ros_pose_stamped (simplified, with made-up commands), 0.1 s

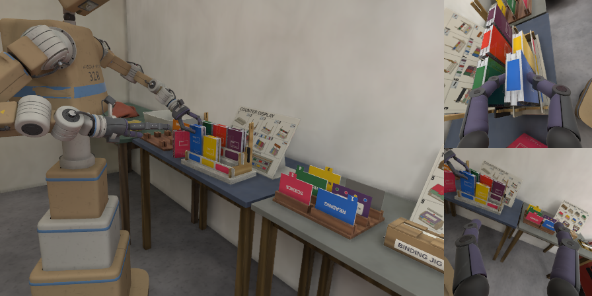R 306 -306 287, 81 55 -20, 58 -74 35, 126, tips 0 -74 146, 0 74 147. L 479 231 175, 66 -48 -58, -74 -53 -40, 27, tips 0 22 145, 0 -21 145. Base. Camera 374 -1238 506, 15 95 -28, 99 -14 5
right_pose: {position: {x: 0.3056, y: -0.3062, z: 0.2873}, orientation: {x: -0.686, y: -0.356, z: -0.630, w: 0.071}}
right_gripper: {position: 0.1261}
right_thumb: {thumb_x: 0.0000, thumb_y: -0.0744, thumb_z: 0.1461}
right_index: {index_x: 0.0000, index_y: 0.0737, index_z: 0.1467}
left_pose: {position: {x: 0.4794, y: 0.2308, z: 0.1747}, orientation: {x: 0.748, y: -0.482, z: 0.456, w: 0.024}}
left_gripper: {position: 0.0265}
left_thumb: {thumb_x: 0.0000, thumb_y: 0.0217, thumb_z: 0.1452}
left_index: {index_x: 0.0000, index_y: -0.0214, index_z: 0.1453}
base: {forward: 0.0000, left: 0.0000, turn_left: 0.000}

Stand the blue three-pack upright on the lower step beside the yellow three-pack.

right_pose: {position: {x: 0.3055, y: -0.3062, z: 0.2873}, orientation: {x: -0.686, y: -0.356, z: -0.630, w: 0.072}}
right_index: {index_x: 0.0000, index_y: 0.0736, index_z: 0.1468}
left_pose: {position: {x: 0.4790, y: 0.2307, z: 0.1693}, orientation: {x: 0.748, y: -0.482, z: 0.456, w: 0.024}}
left_gripper: {position: 0.0121}
left_thumb: {thumb_x: 0.0000, thumb_y: -0.0114, thumb_z: 0.1276}
left_index: {index_x: 0.0000, index_y: 0.0236, index_z: 0.1192}
base: {forward: 0.0000, left: -0.0002, turn_left: 0.000}
